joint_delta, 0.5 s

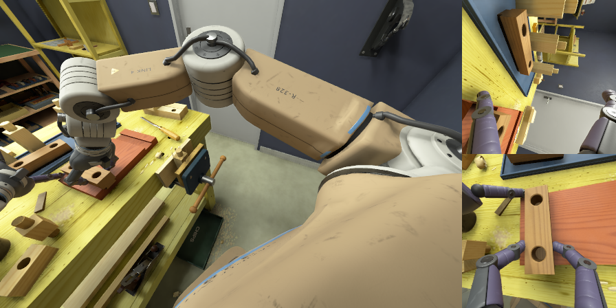R joints 106 -9 -105 62 -51 4 -124, 526 88 952, 38 40 -84, 42 -88 -23, 39, tips 0 -27 144, 0 28 146. L joints 76 41 -89 96 2 -40 -86, 652 183 1004, 94 -26 -23, 27 11 96, 126, tips 0 102 126, 0 -90 139. Torso joints 455. Base. Head -40 48. Camera 84 -49 1323, 51 -43 -74, -64 -77 0

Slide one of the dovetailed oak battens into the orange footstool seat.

R491477485438521527469485t500526491i500460482 L498497514512455494547500t500500500i500478474 B500500500
